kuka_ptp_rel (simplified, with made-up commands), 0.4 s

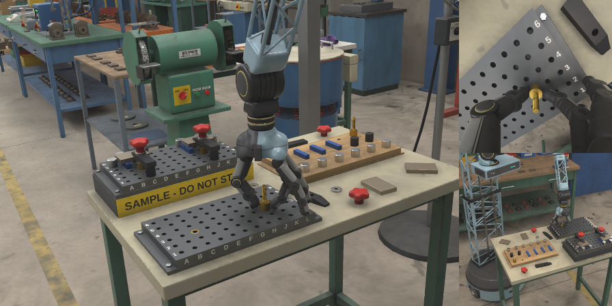R joints -52 75 -29 98 74 29 125, 610 299 47, 0 0 -100, -89 -45 0, 22, tips 0 -23 175, 30 94 177, 0 23 178, -30 95 176. Torso joints 840. Camera -27 1169 570, 60 -72 -35, -78 -63 -6

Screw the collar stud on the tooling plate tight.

PTP_REL {A1 0.12, A2 -0.01, A3 0.02, A4 -0.01, A5 -0.04, A6 -0.02, A7 -0.08}
GRIP(35.1)
SET_thumb({thumb_x 0.0, thumb_y -6.4, thumb_z 1.8})
SET_index({index_x 0.0, index_y 21.7, index_z -12.7})
SET_middle({middle_x 0.0, middle_y 6.0, middle_z 1.2})
SET_ring({ring_x 0.0, ring_y 22.1, ring_z -12.3})
